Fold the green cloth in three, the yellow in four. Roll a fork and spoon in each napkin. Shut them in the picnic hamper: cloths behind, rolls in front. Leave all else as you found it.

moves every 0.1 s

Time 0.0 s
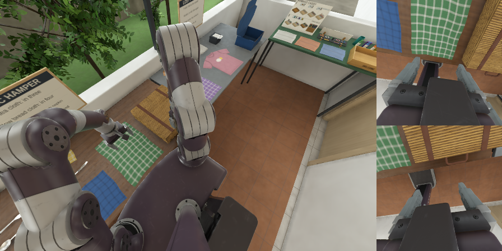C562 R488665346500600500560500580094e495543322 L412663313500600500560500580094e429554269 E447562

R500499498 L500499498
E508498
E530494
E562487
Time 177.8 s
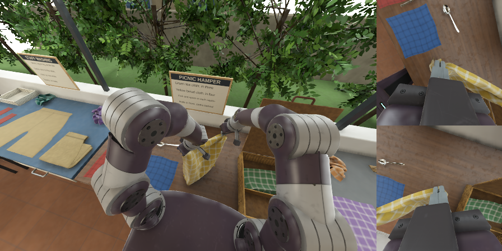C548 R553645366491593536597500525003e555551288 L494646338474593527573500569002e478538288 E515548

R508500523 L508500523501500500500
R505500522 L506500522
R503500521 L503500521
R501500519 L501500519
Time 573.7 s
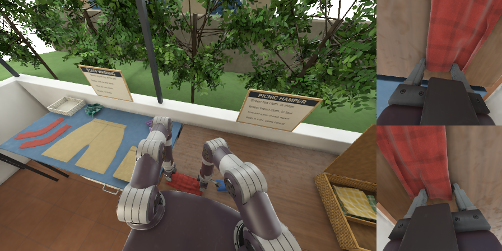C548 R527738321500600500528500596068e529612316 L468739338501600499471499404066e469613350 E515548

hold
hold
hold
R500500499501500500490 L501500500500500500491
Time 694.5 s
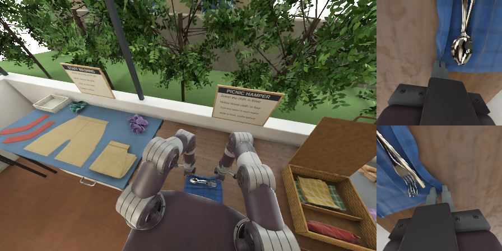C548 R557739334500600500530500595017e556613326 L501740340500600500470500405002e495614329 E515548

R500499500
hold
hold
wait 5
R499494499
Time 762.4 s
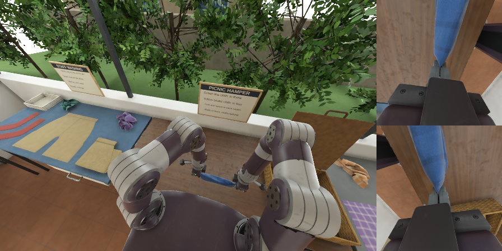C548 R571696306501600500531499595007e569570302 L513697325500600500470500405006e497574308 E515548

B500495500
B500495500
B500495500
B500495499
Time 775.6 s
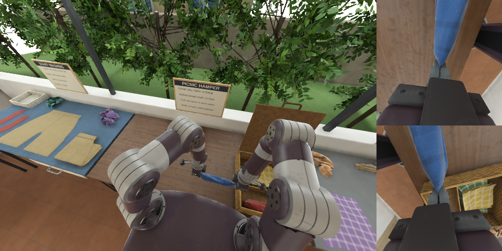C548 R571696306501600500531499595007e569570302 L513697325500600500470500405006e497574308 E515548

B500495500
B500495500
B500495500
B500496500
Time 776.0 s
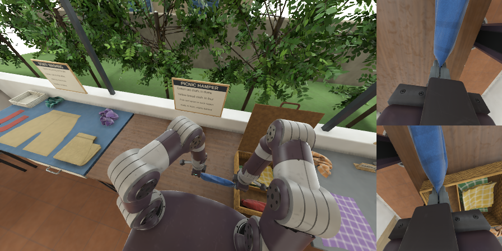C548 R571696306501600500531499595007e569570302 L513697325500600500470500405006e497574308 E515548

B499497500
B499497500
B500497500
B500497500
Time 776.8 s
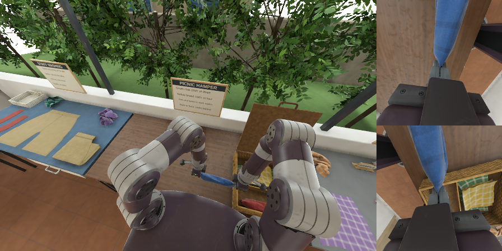C548 R571696306501600500531499595007e569570302 L513697325500600500470500405006e497574308 E515548

B500499500
hold
hold
hold
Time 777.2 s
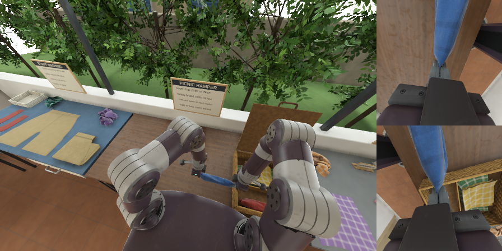C548 R571696306501600500531499595007e569570302 L513697325500600500470500405006e497574308 E515548

B500499500
B500498500
B500498500
B500497500
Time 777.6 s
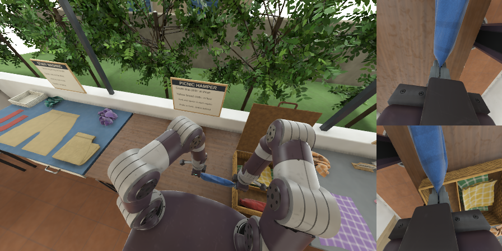C548 R571696306501600500531499595007e569570302 L513697325500600500470500405006e497574308 E515548

B500497499
B500497499
B500496500
B500496500
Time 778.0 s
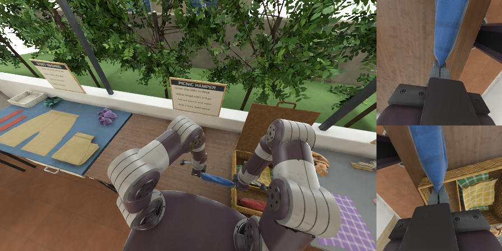C548 R571696306501600500531499595007e569570302 L513697325500600500470500405006e497574308 E515548

B499496500
B499496500
B500495500
B500495500
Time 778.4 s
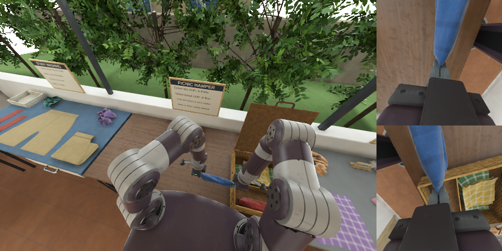C548 R571696306501600500531499595007e569570302 L513697325500600500470500405006e497574308 E515548

B500494500
B500494500
B500494500
B500495500
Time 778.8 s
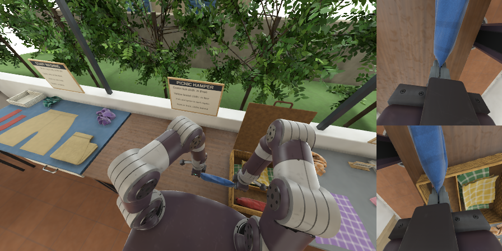C548 R571696306501600500531499595007e569570302 L513697325500600500470500405006e497574308 E515548

B499495500
B499495500
B500494500
B500494500
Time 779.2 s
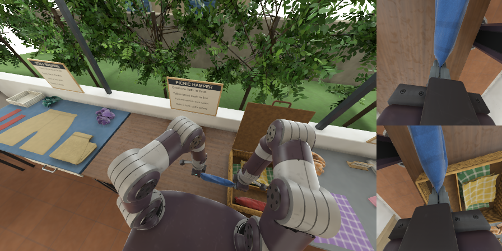C548 R571696306501600500531499595007e569570302 L513697325500600500470500405006e497574308 E515548

B500494500
B500495500
B500495500
B500495499
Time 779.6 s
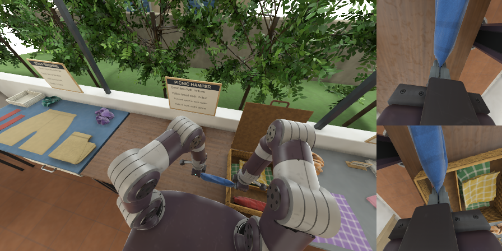C548 R571696306501600500531499595007e569570302 L513697325500600500470500405006e497574308 E515548

B500495499
B500496500
B499496500
B499496500
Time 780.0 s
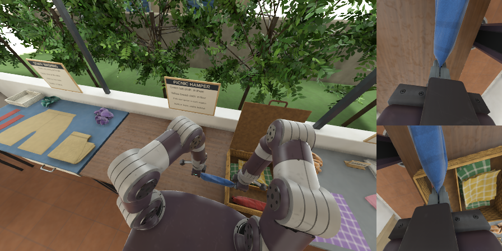C548 R571696306501600500531499595007e569570302 L513697325500600500470500405006e497574308 E515548

B500496500
B500497500
B500497500
hold
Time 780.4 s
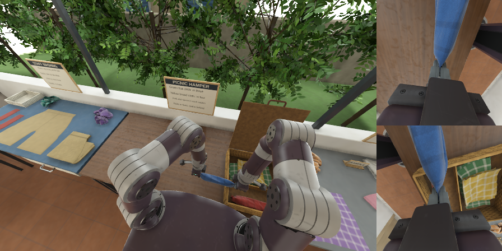C548 R571696306501600500531499595007e569570302 L513697325500600500470500405006e497574308 E515548

B500498500
hold
hold
B500499500
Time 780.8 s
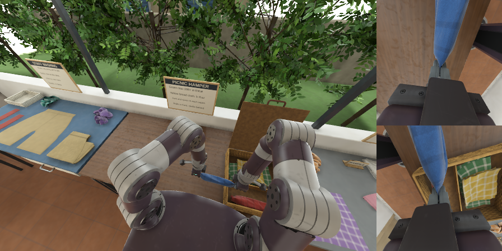C548 R571696306501600500531499595007e569570302 L513697325500600500470500405006e497574308 E515548

hold
hold
hold
B500499500
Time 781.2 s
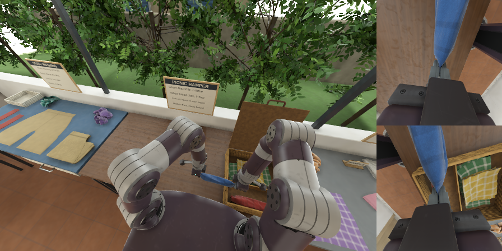C548 R571696306501600500531499595007e569570302 L513697325500600500470500405006e497574308 E515548

hold
B500498500
B500497500
B500497500
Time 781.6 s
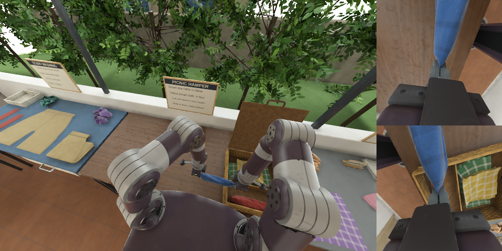C548 R571696306501600500531499595007e569570302 L513697325500600500470500405006e497574308 E515548

B500497500
B500496500
B500496500
B499496500
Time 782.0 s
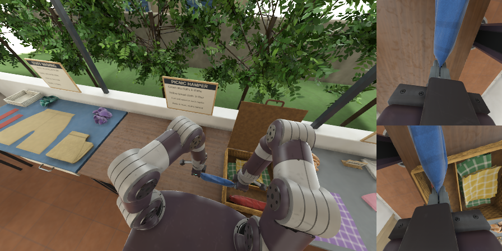C548 R571696306501600500531499595007e569570302 L513697325500600500470500405006e497574308 E515548

B499496500
B500495500
B500495500
B500495500
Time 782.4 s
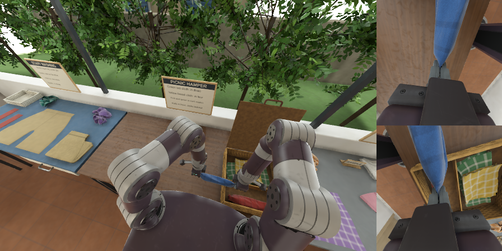C548 R571696306501600500531499595007e569570302 L513697325500600500470500405006e497574308 E515548

B500495500
B500494500
B500494499
B500494499
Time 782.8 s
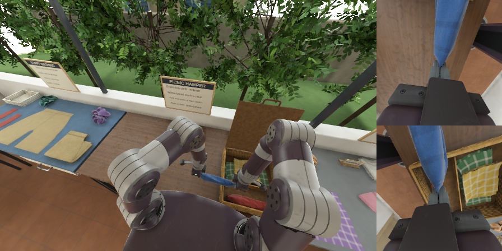C548 R571696306501600500531499595007e569570302 L513697325500600500470500405006e497574308 E515548

B499495500
B499494500
B500494500
B500494500
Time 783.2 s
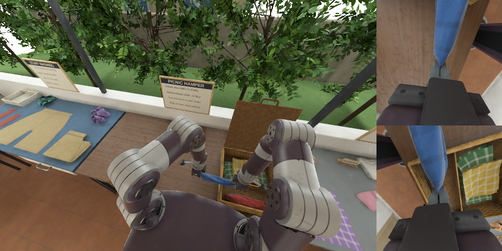C548 R571696306501600500531499595007e569570302 L513697325500600500470500405006e497574308 E515548

B500495500
B500495500
B500495500
B499495500
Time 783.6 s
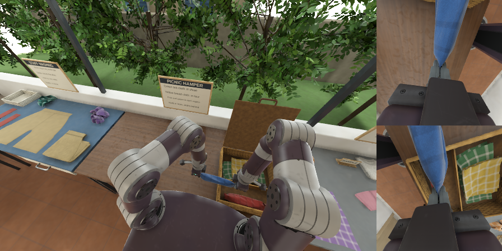C548 R571696306501600500531499595007e569570302 L513697325500600500470500405006e497574308 E515548

B499496500
B500496500
B500496500
B500496500
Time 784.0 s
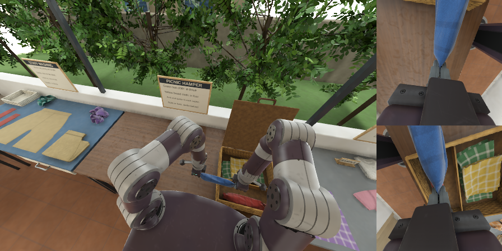C548 R571696306501600500531499595007e569570302 L513697325500600500470500405006e497574308 E515548

B500497500
B500497500
hold
B500498500
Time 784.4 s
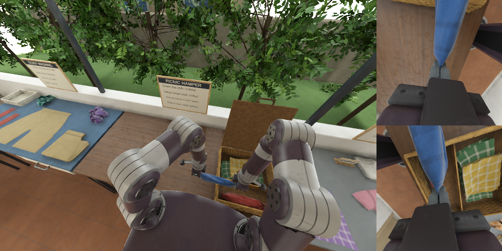C548 R571696306501600500531499595007e569570302 L513697325500600500470500405006e497574308 E515548

hold
hold
B500499500
hold
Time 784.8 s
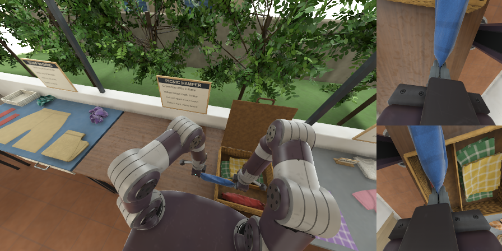C548 R571696306501600500531499595007e569570302 L513697325500600500470500405006e497574308 E515548

hold
B500498500
B500497500
B500495500
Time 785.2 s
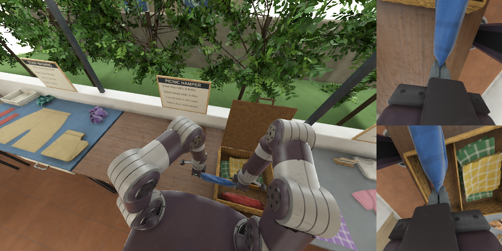C548 R571696306501600500531499595007e569570302 L513697325500600500470500405006e497574308 E515548

B499494499
B499493499
B500492500
B500490500
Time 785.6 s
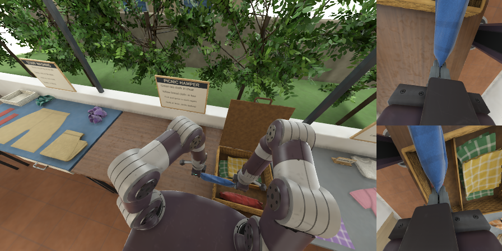C548 R571696306501600500531499595007e569570302 L513697325500600500470500405006e497574308 E515548

B500489500
B499488500
B499487500
B499486500
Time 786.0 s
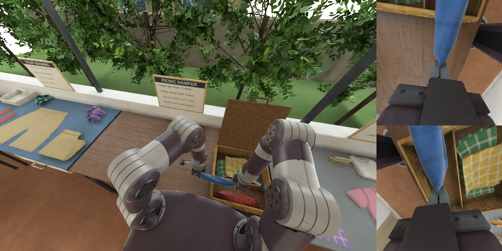C548 R571696306501600500531499595007e569570302 L513697325500600500470500405006e497574308 E515548

B500485499
B500485499
B499484500
B499484500
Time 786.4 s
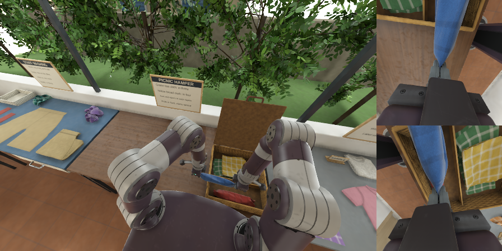C548 R571696306501600500531499595007e569570302 L513697325500600500470500405006e497574308 E515548

B499483500
B499482499
B499482500
B499482500
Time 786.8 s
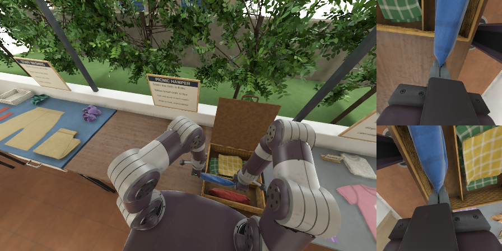C548 R571696306501600500531499595007e569570302 L513697325500600500470500405006e497574308 E515548

B500482500
B500482499
B499482499
B499482500
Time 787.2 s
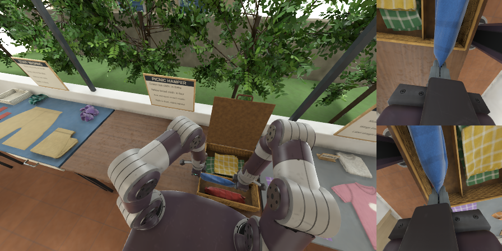C548 R571696306501600500531499595007e569570302 L513697325500600500470500405006e497574308 E515548

B499483500
B499483499
B499484499
B500484500
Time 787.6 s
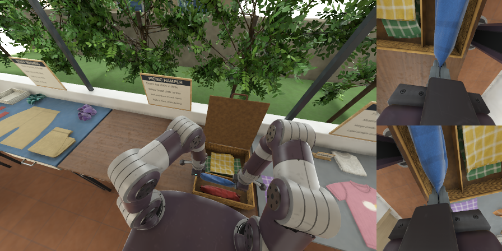C548 R571696306501600500531499595007e569570302 L513697325500600500470500405006e497574308 E515548

B500485500
B499486500
B499487500
B499487500
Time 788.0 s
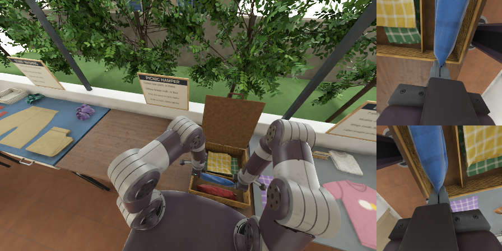C548 R571696306501600500531499595007e569570302 L513697325500600500470500405006e497574308 E515548

B500488499
B500490499
B500491500
B499492500
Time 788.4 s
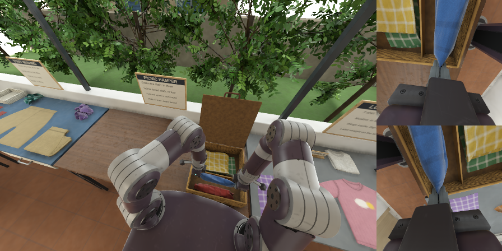C548 R571696306501600500531499595007e569570302 L513697325500600500470500405006e497574308 E515548

B499493500
B500495500
B500496500
B500497500
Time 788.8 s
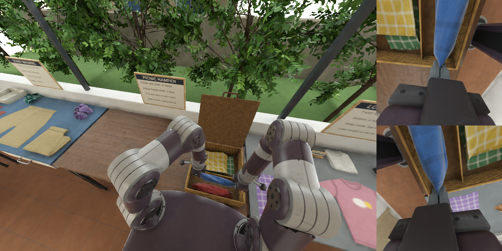C548 R571696306501600500531499595007e569570303 L513697325500600500470500405006e497574308 E515548

hold
hold
hold
R499502500500499500500 L498502498
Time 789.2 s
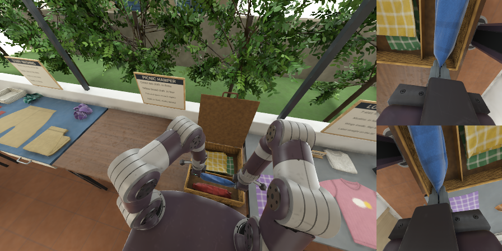C548 R571696306501600500531499595007e569570302 L513697325500600500470500405006e497574308 E515548

R499506500 L498507496500499500500
R500512501500498500500 L498512494500498500500
R501516501500497500500 L498517493500497500500
R501522501500496501500 L497523492500496500500
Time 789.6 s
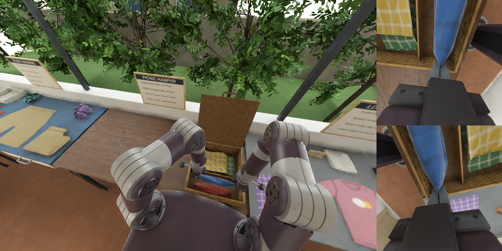C548 R571701307501600500528500596007e570575305 L513702323500600500473500404006e499578309 E515548

R500527500500495501500 L498528493
R499532499 L499532495501498499500
R499534498 L499535497
R499531498 L499532499
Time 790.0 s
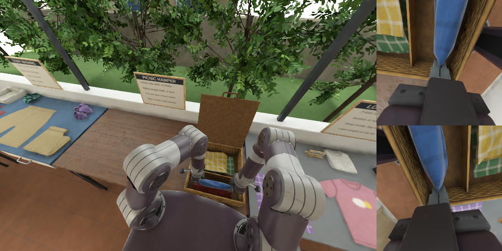C548 R571715307500600500524501597007e572588310 L512716321500600500476500403006e503589312 E515548

R500526500 L499526501500500500500
R501520504 L500520505
R501515508 L502515508
R502511511 L503511511
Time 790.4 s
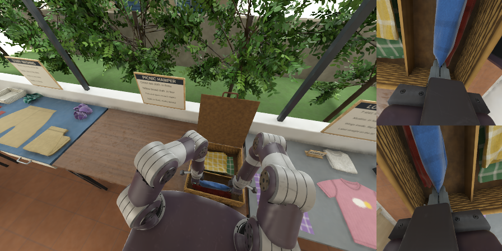C548 R572724309500600500524500597007e573598312 L513726323500600500476500403006e505599315 E515548

R502509513 L503508513
R503508513 L502508513
R502507512 L502508512
R502507511 L502507511
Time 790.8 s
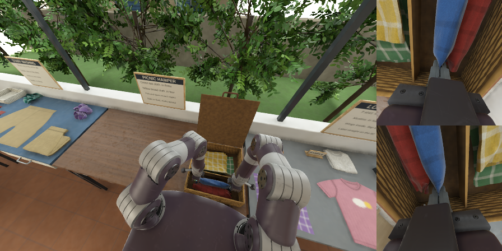C548 R573728314500600500524500597007e573602314 L514730329500600500476500403006e504603318 E515548

R502507511 L502507511
R502508509 L502507509
R501507506 L501507506
R500505504 L501506504
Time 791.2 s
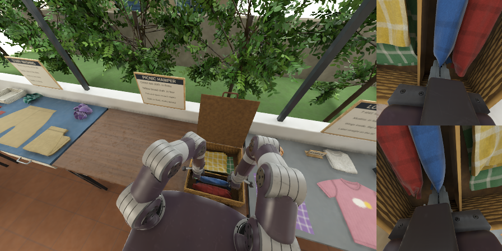C548 R574732318500600500524500597007e573605315 L515733332500600500476500403006e504607320 E515548

R500504503 L500504503
R500503501 L500502502
R500502500 L500502500
hold
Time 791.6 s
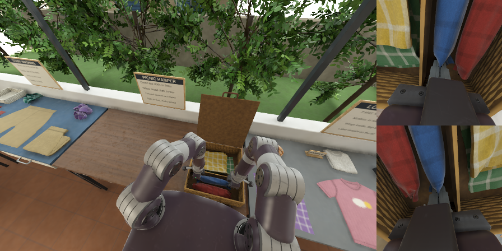C548 R574734319500600500524500597007e573607315 L515735334500600500476500403006e504609320 E515548

hold
L499499500
hold
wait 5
R499500500 L499500499
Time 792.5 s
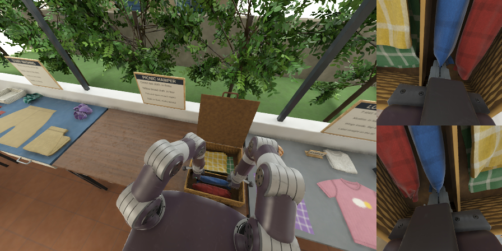C548 R574734319500600500524500597007e573607315 L515735334500600500476500403006e504609320 E515548

R499501500 L499501499
R499501499
R500501499 L500501500
R500501499
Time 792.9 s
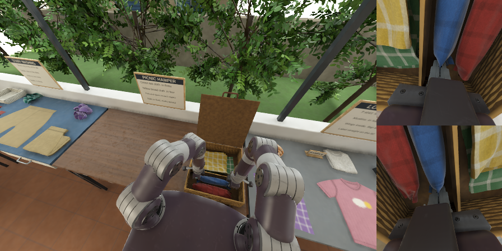C548 R574734319500600500524500597007e573608315 L515736334500600500476500403006e504610321 E515548

L499500499
hold
hold
R499499499500500500507 L499500499500500500508
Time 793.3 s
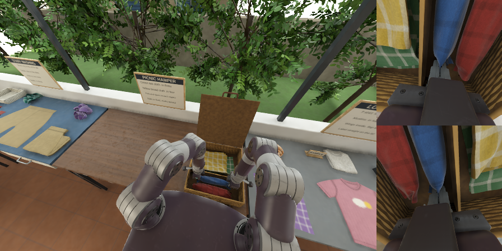C548 R574735319500600500524500597007e573608315 L515736334500600500476500403006e504610321 E515548

hold
hold
hold
hold
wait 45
